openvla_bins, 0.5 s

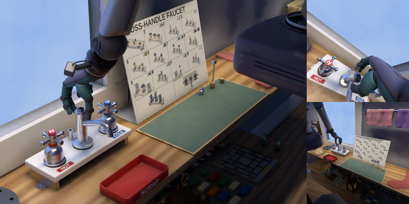R -192 25 1198, 2 89 45, -77 -27 58, 45, tips 15 16 124, 24 75 125, 7 75 126, -10 40 65, -21 38 58. Base. Camera 734, 1 -88 -47

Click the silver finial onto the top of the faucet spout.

128 115 121 128 128 128 113 128 131 128 128 128 128 128 128 128 128 128 129 128 128 129 128 128 128
